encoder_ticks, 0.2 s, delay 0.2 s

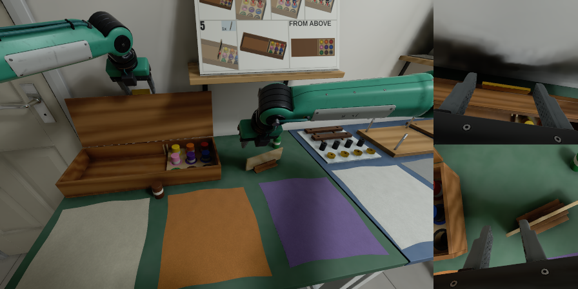R joints 125 50 -116 123 -101 71 -103, 573 -224 126, 51 -2 -86, -5 -100 0, 36. L joints 117 23 -102 74 89 -72 49, 783 117 258, 57 -3 -82, -6 -100 0, 75. Torso joints 456. Base. Head -12 36. Camera 141 -19 463, 79 -17 -59, -21 -98 0
3465,2618,733,3444,901,2857,871,36,3384,2312,882,2888,3056,1232,2602,75,456,0,0,2048,1912,2457

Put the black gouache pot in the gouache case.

3465,2617,733,3444,901,2857,871,36,3384,2313,882,2888,3057,1230,2600,69,456,0,0,2048,1914,2457
